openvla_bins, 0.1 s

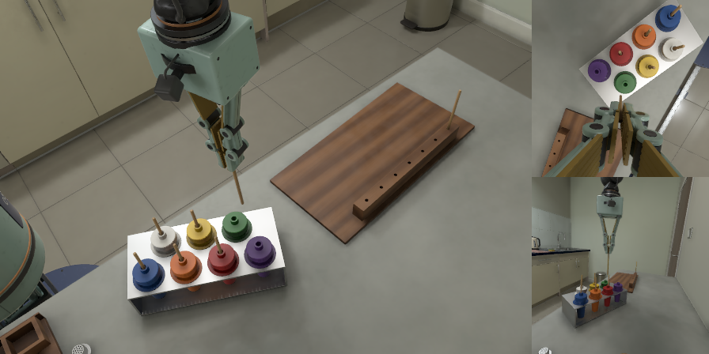R -57 -36 732, 11 60 79, -82 -39 42, 4. Base. Camera 1633, -9 -61 -79

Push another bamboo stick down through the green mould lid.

127 129 128 128 128 128 0 128 128 128
